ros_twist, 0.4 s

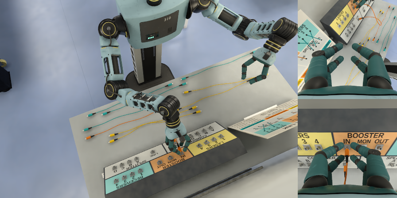R 665 -134 172, 62 1 -78, 1 -100 0, 14, tips 19 -15 131, 19 15 131, -19 15 131, -19 -15 131. L 525 239 299, 36 -61 -71, -86 -50 -1, 20, tips 19 18 131, 19 -18 131, -19 -17 131, -19 17 131. Base. Camera 768 -290 1075, -37 12 -92, 37 93 -3

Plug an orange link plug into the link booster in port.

right_twist: {linear: {x: 0.002, y: 0.000, z: 0.001}, angular: {x: 0.00, y: 0.03, z: 0.00}}
right_gripper: {position: 0.013}
right_thumb: {thumb_x: 0.000, thumb_y: 0.000, thumb_z: 0.000}
right_index: {index_x: 0.000, index_y: 0.000, index_z: 0.000}
right_middle: {middle_x: 0.000, middle_y: 0.000, middle_z: 0.000}
right_ring: {ring_x: 0.000, ring_y: 0.000, ring_z: 0.000}
left_twist: {linear: {x: 0.000, y: 0.000, z: 0.000}, angular: {x: 0.00, y: 0.00, z: 0.00}}
left_gripper: {position: 0.020}
left_thumb: {thumb_x: 0.000, thumb_y: 0.000, thumb_z: 0.000}
left_index: {index_x: 0.000, index_y: 0.000, index_z: 0.000}
left_middle: {middle_x: 0.000, middle_y: 0.000, middle_z: 0.000}
left_ring: {ring_x: 0.000, ring_y: 0.000, ring_z: 0.000}
cmd_vel: {linear: {x: 0.000, y: 0.000}, angular: {z: 0.000}}
